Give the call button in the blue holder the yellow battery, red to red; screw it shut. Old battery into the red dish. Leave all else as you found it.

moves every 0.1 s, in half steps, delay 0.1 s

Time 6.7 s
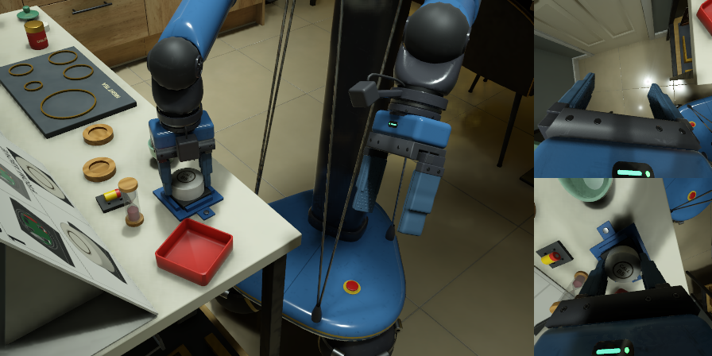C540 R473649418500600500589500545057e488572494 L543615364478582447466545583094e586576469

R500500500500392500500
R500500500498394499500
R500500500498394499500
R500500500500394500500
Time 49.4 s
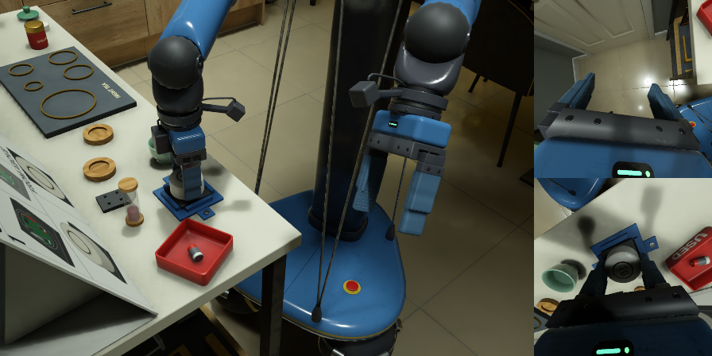C540 R473649418500600500530500405057e488572494 L543615364478582447466545583094e586576469

R500502500498606499500
R500502500500606500500
R500502500500608500500
R500502500499608502500
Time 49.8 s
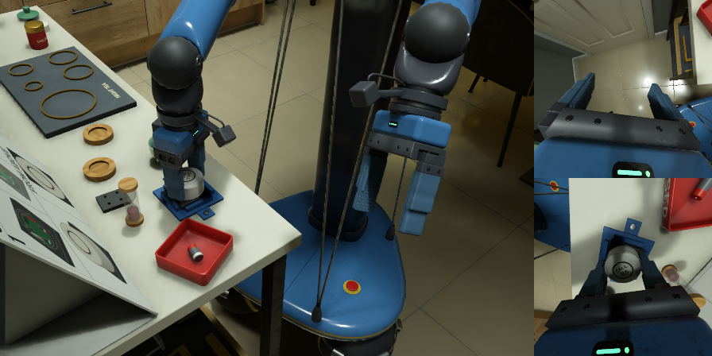C540 R473649418500600500450500413057e488572494 L543615364478582447466545583094e586576469

R500502500499606502500
R500502500498606499500
R500502500500600500500
R500502500500562500500
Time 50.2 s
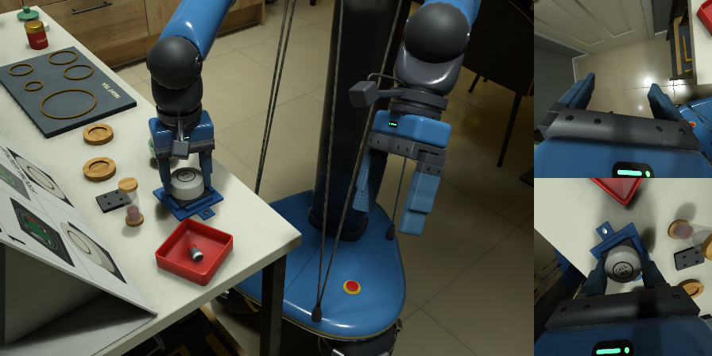C540 R473649418500600500403500478057e488572494 L543615364478582447466545583094e586576469

hold
hold
R500500500499500502500
hold
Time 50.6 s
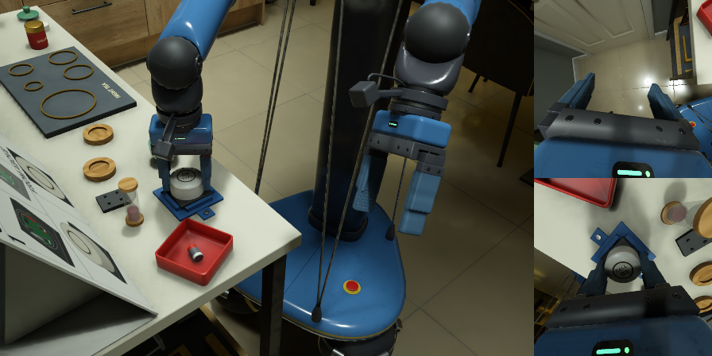C540 R473649418500600500400500495057e488572494 L543615364478582447466545583094e586576469

hold
R500502500500500500511
hold
hold
hold
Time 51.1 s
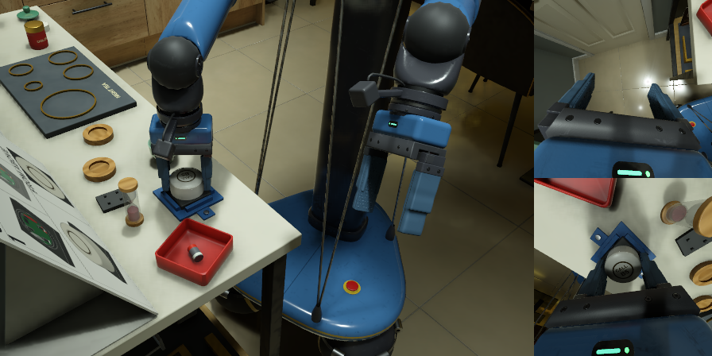C540 R473649418500600500400500496066e488572494 L543615364478582447466545583094e586576469

R500500500500492500500
R500498500500452500500
R500498500500412500500
R500498500500396500500
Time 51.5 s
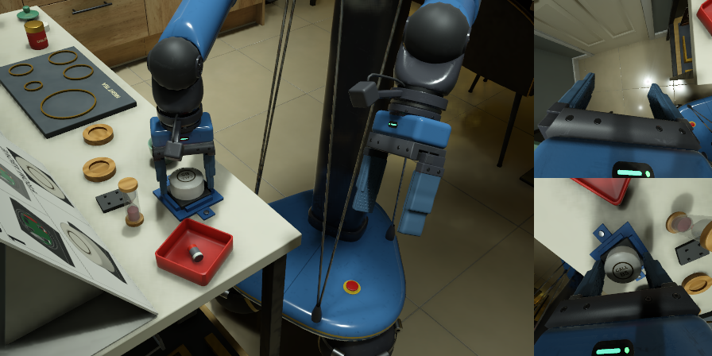C540 R473649418500600500405500470068e488572494 L543615364478582447466545583094e586576469

R500500500500392500500
R500500500500392500500
R500500500500394500500
R500500500500394500500
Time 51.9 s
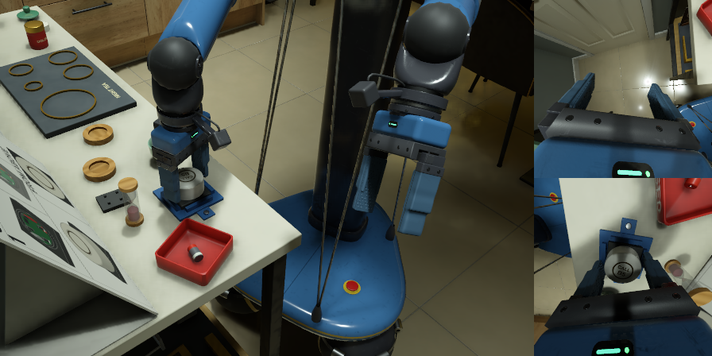C540 R473649418500600500457500410068e488572494 L543615364478582447466545583094e586576469

R500500500500392500500
R500498500500392500500
R500498500500392500500
R501500503500392500500
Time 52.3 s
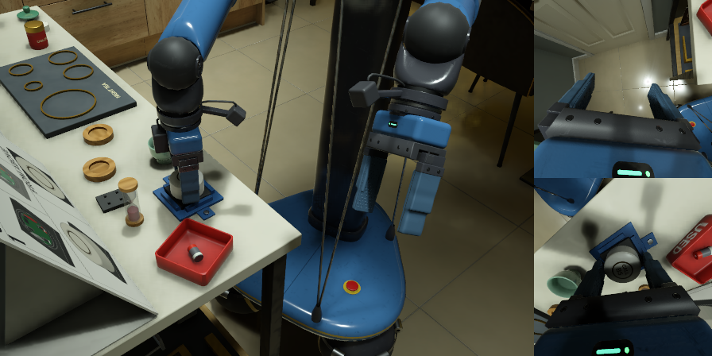C540 R473649418500600500538500408068e488572494 L543615364478582447466545583094e586576469

R499500502500392500500
R500500500500392500500
R501500498500394500500
R500500500500394500500
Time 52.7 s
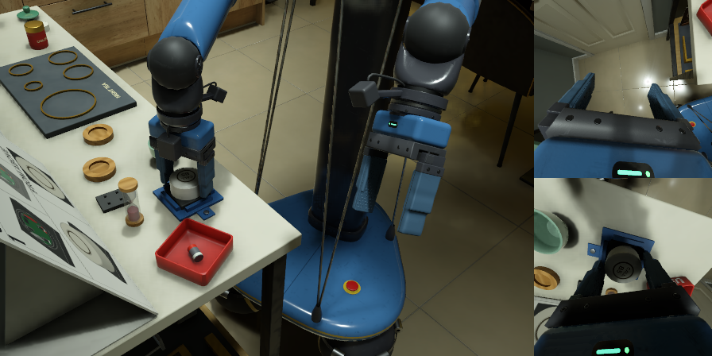C540 R473649418500600500594500467068e488572495 L543615364478582447466545583094e586576469

R500498500500392500500
R500500500500392500500
R500500500500392500500
R500500500499392502500
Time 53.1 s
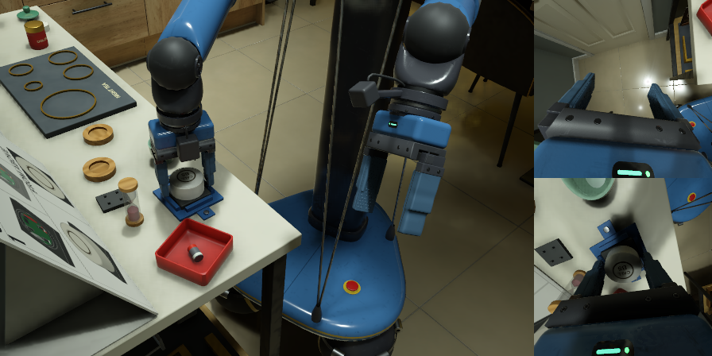C540 R473650418500600500588500547068e488572494 L543615364478582447466545583094e586576469

R500498500499400502500
R501500503500440500500
R500500500500480500500
R500500500
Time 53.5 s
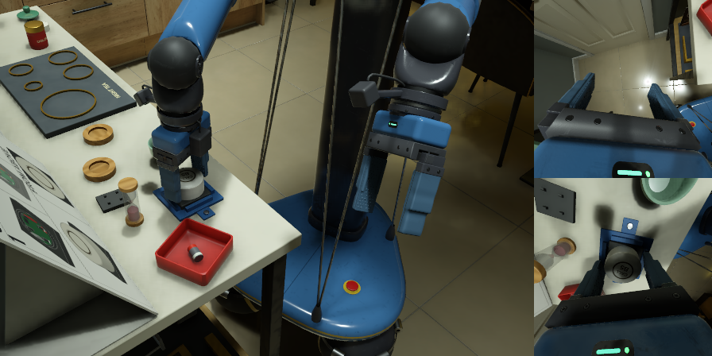C540 R473650418500600500547500588068e488572495 L543615364478582447466545583094e586576469

R500498500500500500460
R500500500500502500460
R500500500500502500460
hold
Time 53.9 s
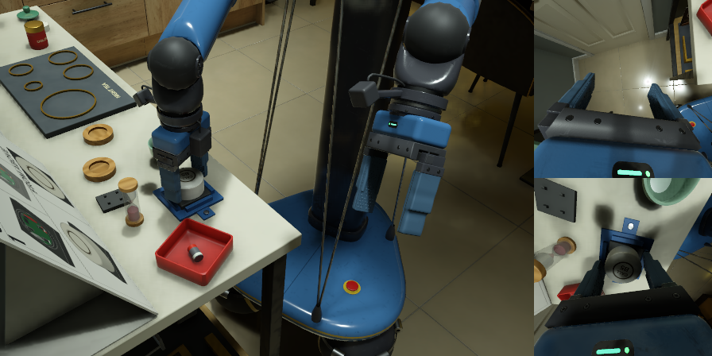C540 R473650418500600500547500588068e488572494 L543615364478582447466545583094e586576469

hold
R500500500500500500460
R500500500500508500490
R500500500500546500490
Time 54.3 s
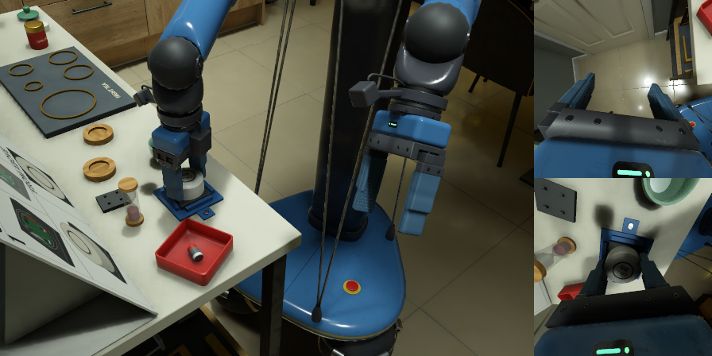C540 R473649418500600500548500588057e488572494 L543615364478582447466545583094e586576469

R500500500500586500490
R500500500500604500500
R500500500500608500500
R500500500500608500500
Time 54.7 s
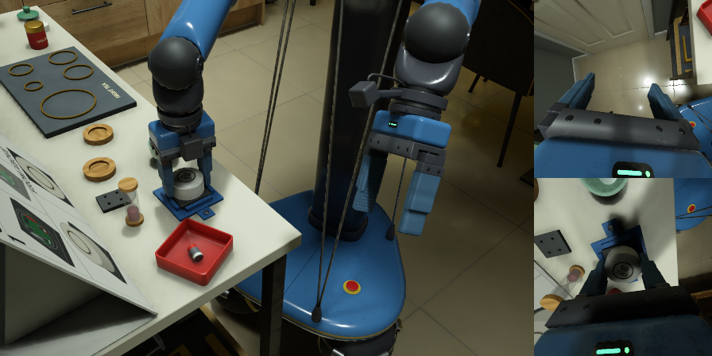C540 R473650418500600500592500540057e488572494 L543615364478582447466545583094e586576469

R500500500500606500500
R500500500500606500500
R500500500500608500500
R500500500498608499500
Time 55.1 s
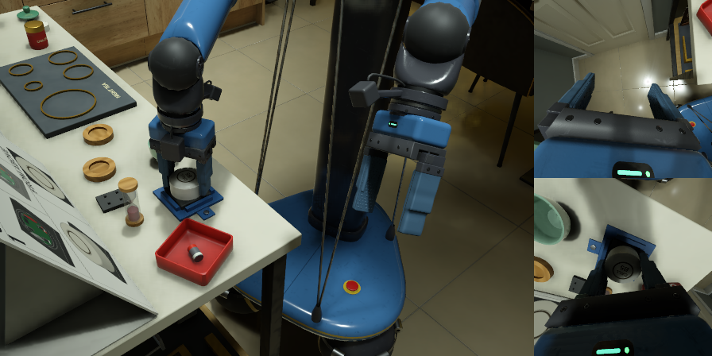C540 R473650418500600500591500460057e488572494 L543615364478582447466545583094e586576469

R500500500498608499500
R500500500500608500500
R500500500500608500500
R500500500500608500500
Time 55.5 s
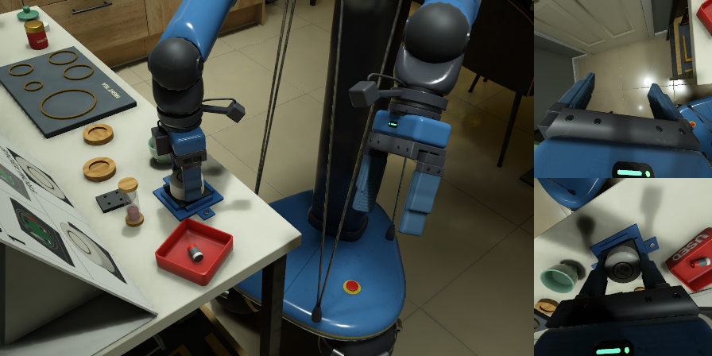C540 R473650418500600500531500405057e488572494 L543615364478582447466545583094e586576469

R500500500498608499500
R500500500498608499500
R500500500500608500500
R500500500500606500500
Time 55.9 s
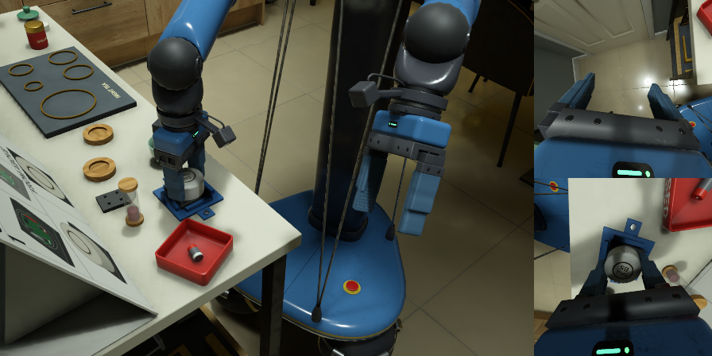C540 R473650418500600500450500413057e488572494 L543615364478582447466545583094e586576469

R500500500500606500500
R500500500500608500500
R500500500499602502500
R500500500499562502500
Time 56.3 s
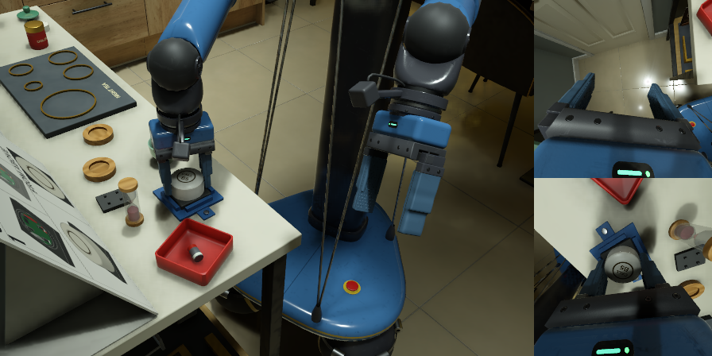C540 R473650418500600500403500477057e488572494 L543615364478582447466545583094e586576469

R500500500500520500500
hold
hold
R500500500500500500511
hold
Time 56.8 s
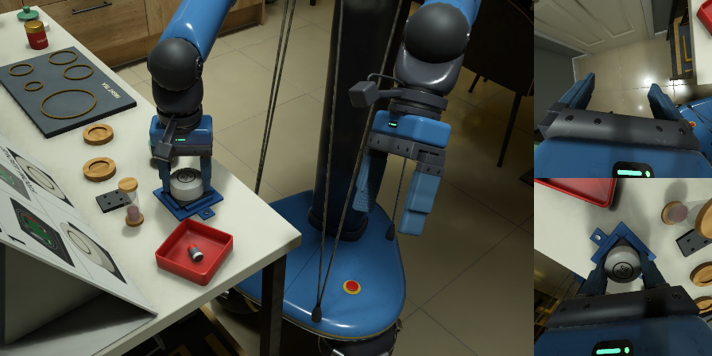C540 R473650418500600500400500495057e488572494 L543615364478582447466545583094e586576469

hold
hold
R500500500
hold
R500500500500476500500
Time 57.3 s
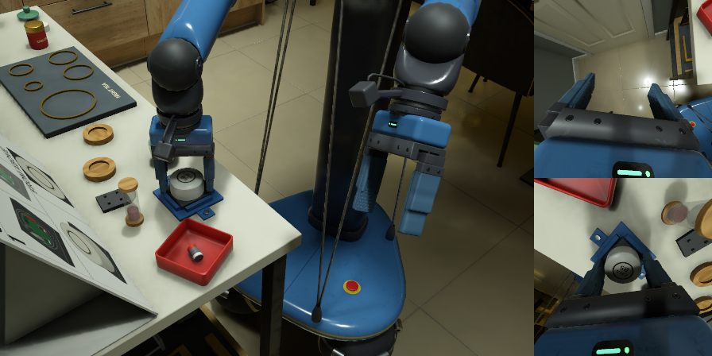C540 R473650418500600500400500495068e488572494 L543615364478582447466545583094e586576469

R500500500500432500500
R500500500500404500500
R500498500500398500500
R500498500500396500500
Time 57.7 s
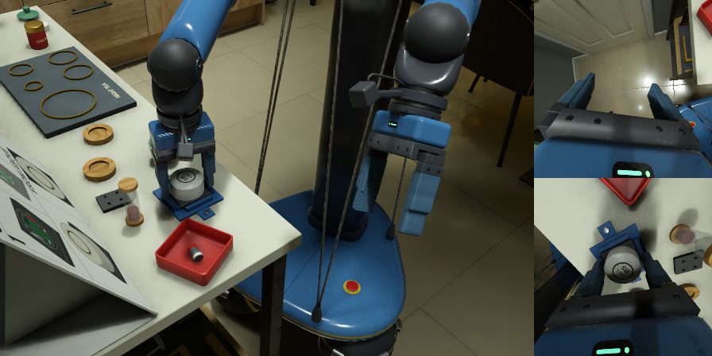C540 R473650418500600500412500453068e488572494 L543615364478582447466545583094e586576469

R502500501500396500500
R502500501500396500500
R499500502500396500500
R499500502500396500500
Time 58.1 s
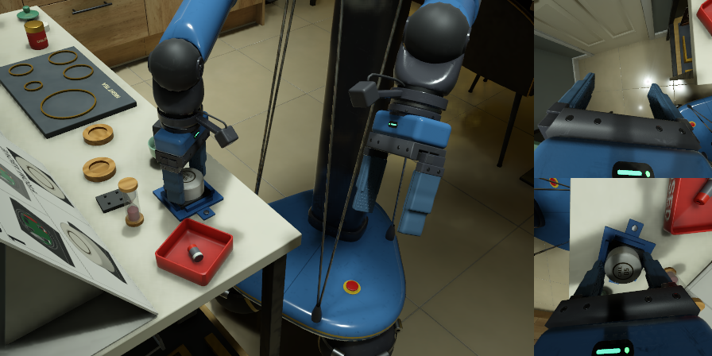C540 R473650418500600500473500404068e488572494 L543615364478582447466545583094e586576469

R500500500500396500500
R500498500500396500500
R500498500500396500500
R500500500500396500500
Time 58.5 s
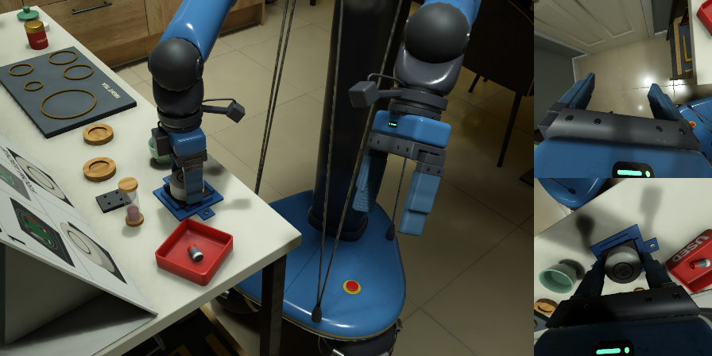C540 R473650418500600500551500414068e488572494 L543615364478582447466545583094e586576469

R500500500500396500500
R500500500500396500500
R500500500500396500500
R500500500500396500500
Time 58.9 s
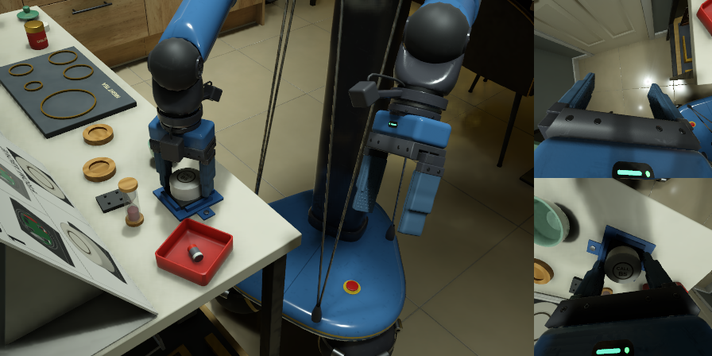C540 R473650418500600500597500477068e488572494 L543615364478582447466545583094e586576469

R500498500500396500500
R500498500500396500500
R500500500499396502500
R500500500499396502500
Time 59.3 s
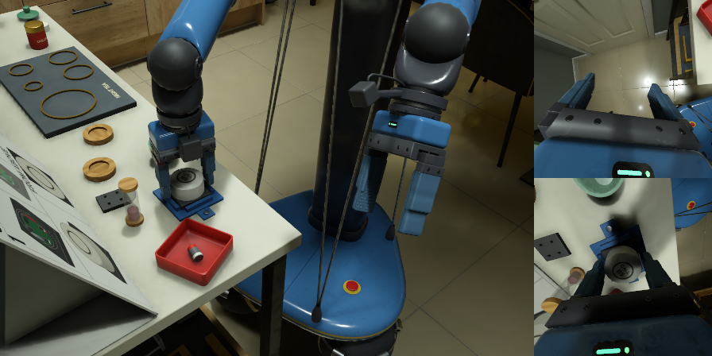C540 R473650418500600500584500555068e488572494 L543615364478582447466545583094e586576469

R500500500500396500500
R500498500500420500500
R500500500500462500500
hold
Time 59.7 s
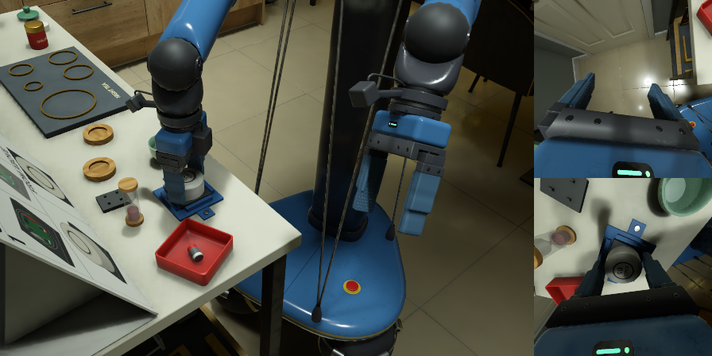C540 R473650418500600500525500597068e488572494 L543615364478582447466545583094e586576469

hold
R499498502500500500460
R499498502500500500460
R500500500500500500460
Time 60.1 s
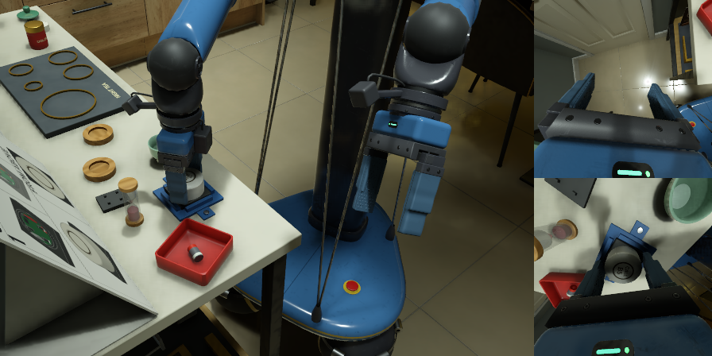C540 R473650418500600500521500598068e488572494 L543615364478582447466545583094e586576469

hold
R500500500500500500460
R500500500500502500490
R500500500500526500490
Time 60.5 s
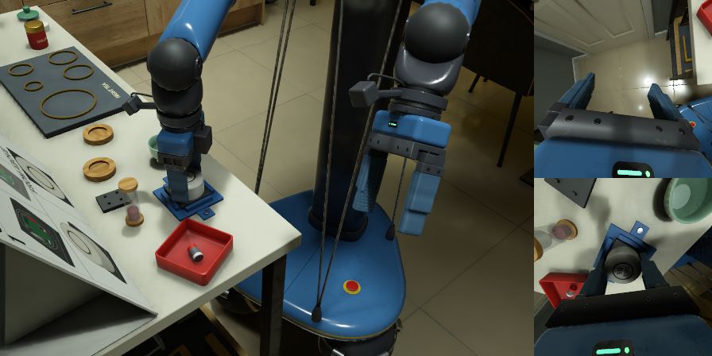C540 R473650418500600500521500598057e488572494 L543615364478582447466545583094e586576469

R500500500500568500490
R500500500500596500500
R500500500500604500500
R500500500500606500500
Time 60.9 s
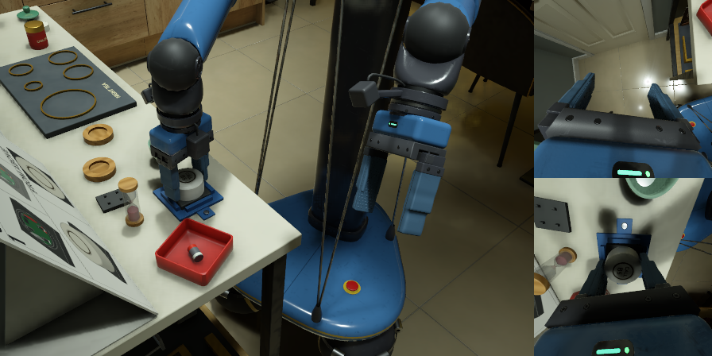C540 R473650418500600500569500572057e488572494 L543615364478582447466545583094e586576469

R500500500500608500500
R500500500500608500500
R500500500500606500500
R500500500500606500500
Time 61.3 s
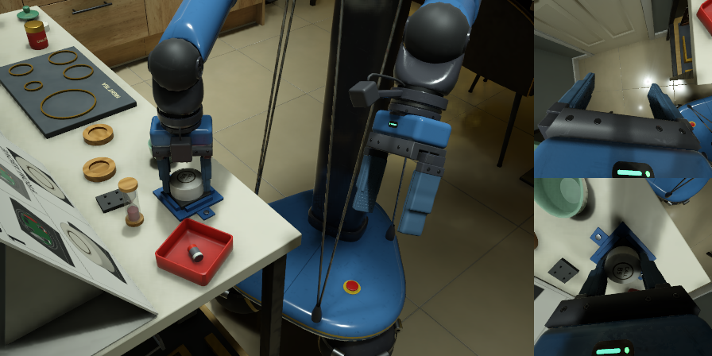C540 R473650418500600500600500498057e488572494 L543615364478582447466545583094e586576469

R500500500500606500500
R500500500500606500500
R500500500500606500500
R500500500500606500500
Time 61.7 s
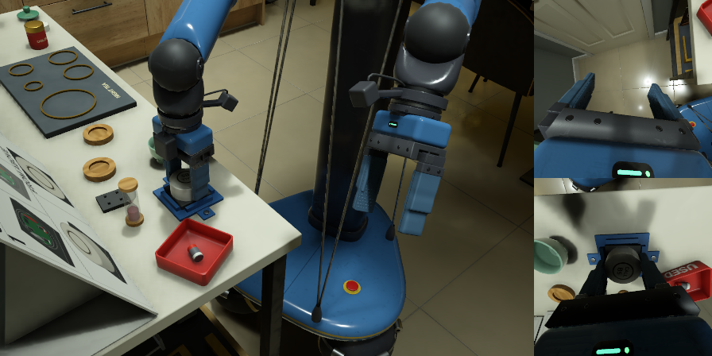C540 R473650418500600500566500425057e488572494 L543615364478582447466545583094e586576469

R500500500500606500500
R500500500500606500500
R500500500500606500500
R500500500498596499500
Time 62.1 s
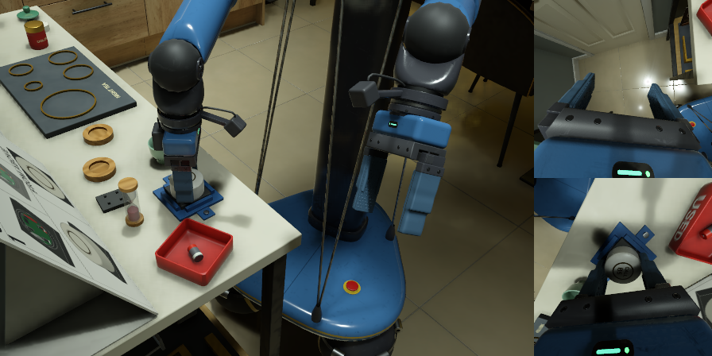C540 R473650418500600500490500400057e488572494 L543615364478582447466545583094e586576469

R500500500498580499500
R500500500500562500500
R500500500500544500500
R500500500500530500500
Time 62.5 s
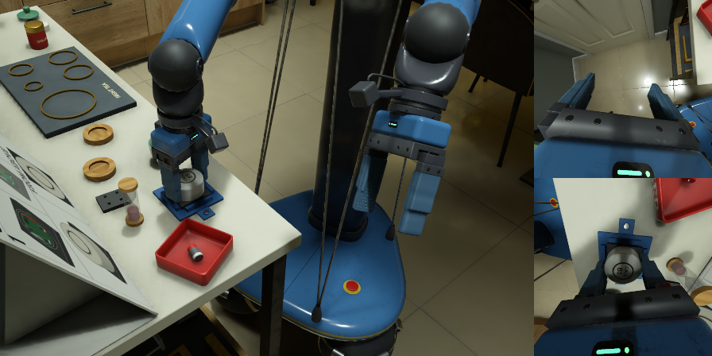C540 R473650418500600500440500420058e488572494 L543615364478582447466545583094e586576469

hold
hold
hold
R500500500500504500523
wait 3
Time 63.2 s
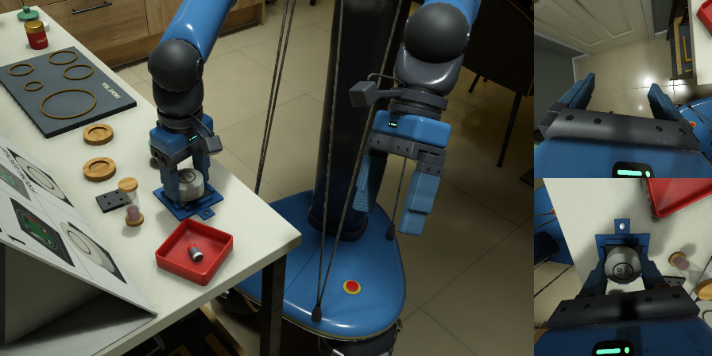C540 R473650418500600500434500425056e488572494 L543615364478582447466545583094e586576469

hold
hold
hold
hold
R499492502
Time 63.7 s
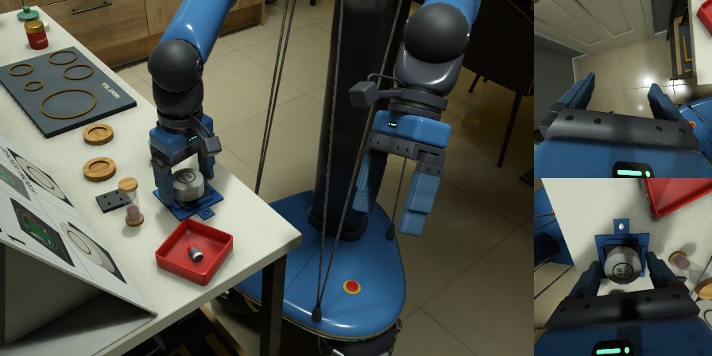C540 R473650418500600500433500426079e488572494 L543615364478582447466545583094e586576469

R499480502
R500456500
R500430500
R503418504493500501514
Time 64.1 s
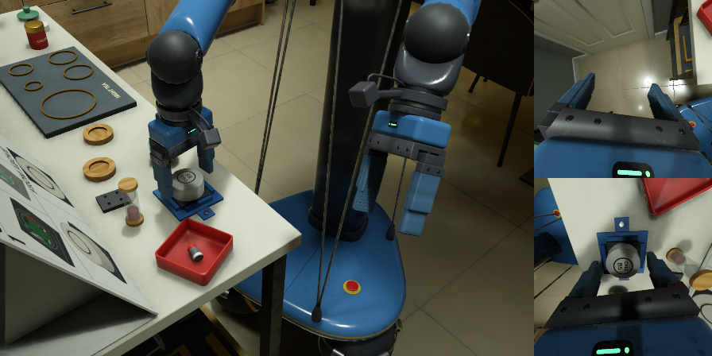C540 R473645418500600500433500426079e488572495 L543615364478582447466545583094e586576469

R503420513480500504500
R504436520470500507500
R506460525461500507500
R505478527455500509500
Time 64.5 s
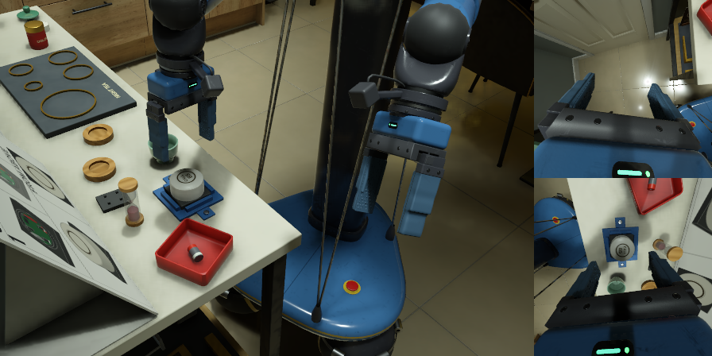C540 R473628420497599486433487427093e490575507 L543615364478582447466545583094e586576469

R505486527455500509500
R506490523460500509500
R504494520468500507500
R503498513479500503500
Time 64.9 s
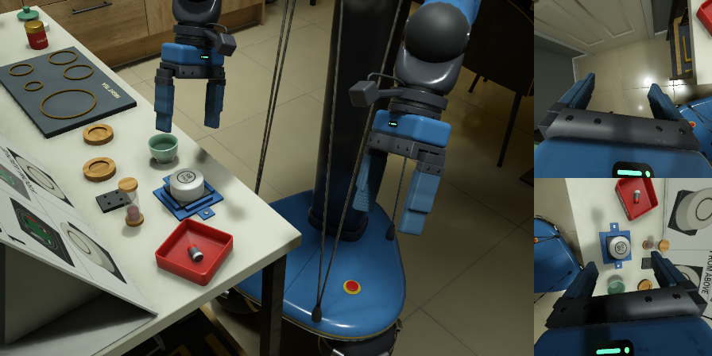C540 R474624426491589455435460436093e495576531 L543615364478582447466545583094e586576469

R500500504490500502500
R500500500
hold
hold
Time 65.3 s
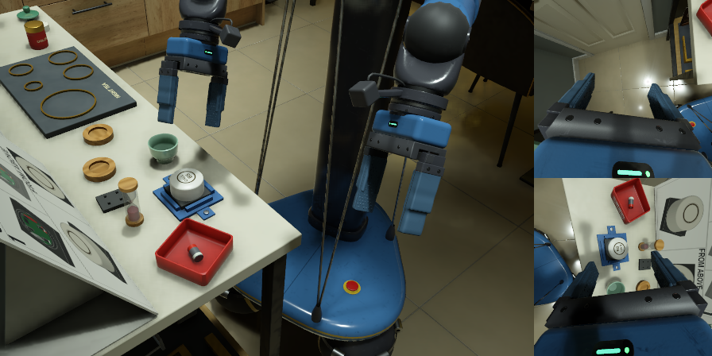C540 R475624427489584446435453440093e496575537 L543615364478582447466545583094e586576469

hold
hold
hold
hold
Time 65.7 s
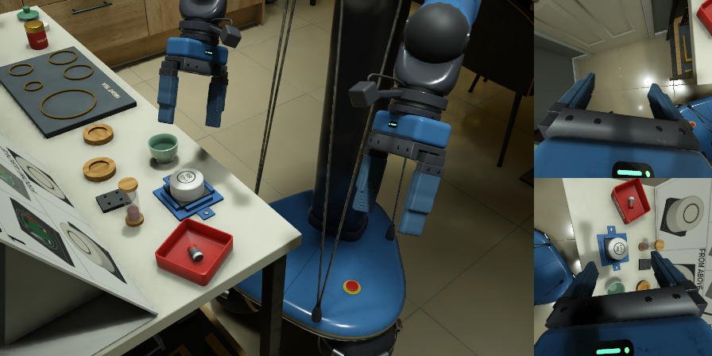C540 R475624427489584446435453440093e496575537 L543615364478582447466545583094e586576469

hold
hold
hold
hold
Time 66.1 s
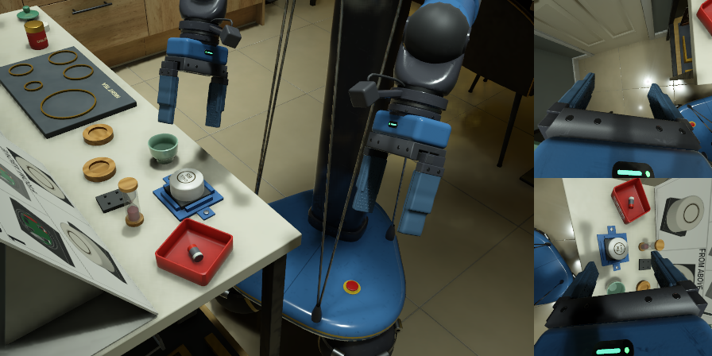C540 R475624427489584446435453440093e496575537 L543615364478582447466545583094e586576469

hold
R500500500
done
